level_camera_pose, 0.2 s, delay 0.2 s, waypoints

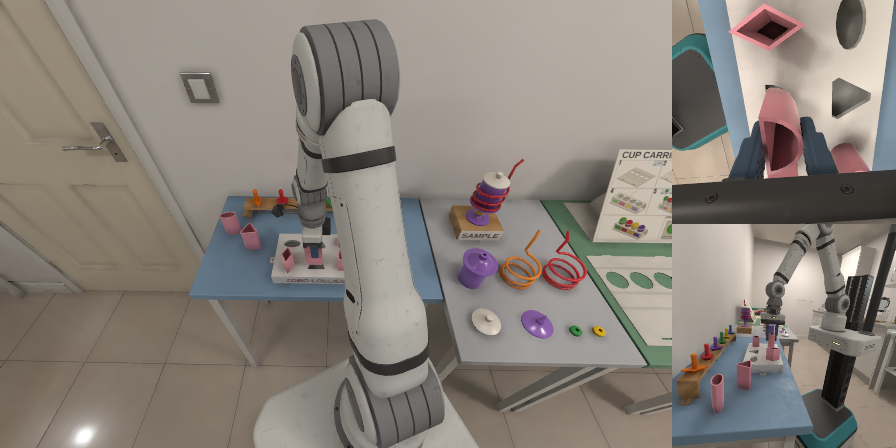R -58 657 507, 0 100 0, 2 0 100, 28. Base. Head -25 48. Camera 768, 0 74 68, 100 0 0
R485664377500600500502500600028 B500500500 E500500

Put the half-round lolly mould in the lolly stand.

R486668375500600500501500600019 E501500
